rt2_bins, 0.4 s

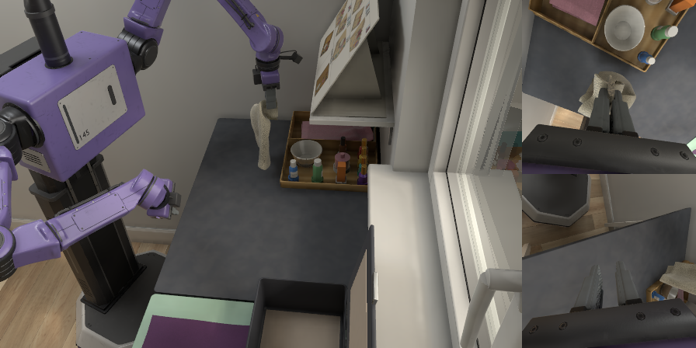R 341 -22 896, -20 53 -82, -29 77 57, 23. L 422 389 997, 0 -1 -100, 60 -80 1, 8. Base. Camera 1075 -710 1829, -41 63 -66, 87 49 -7

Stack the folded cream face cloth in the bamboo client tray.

0 128 128 128 128 128 128 193 107 184 126 128 129 132 240 128 128 128
